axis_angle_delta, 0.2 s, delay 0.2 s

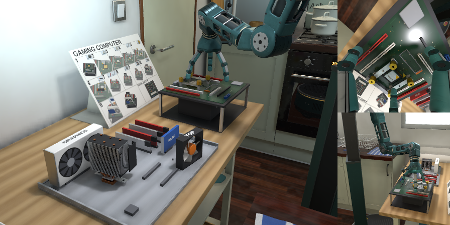R 272 -370 149, 0 0 -100, 22 98 0, 148, tips 0 -84 152, 73 42 152, -72 42 152. Base. Camera 431 759 488, 0 -91 -41, -100 0 0

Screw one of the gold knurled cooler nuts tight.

gripper: 12.2; thumb: 0.0 1.5 0.0; index: -1.3 -0.8 0.0; middle: 1.3 -0.8 0.0
base: 0.0 0.0 0.0
